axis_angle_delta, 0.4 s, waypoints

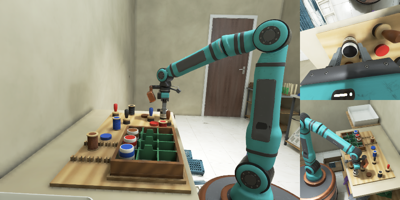R 428 -386 66, 0 0 -100, 12 99 0, 49. Camera 619 707 366, -9 -97 -21, -100 9 3

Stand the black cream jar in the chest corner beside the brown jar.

position: 1.5 2.8 8.5; rotation: -0.90 0.40 -0.15 0.3; gripper: 4.3
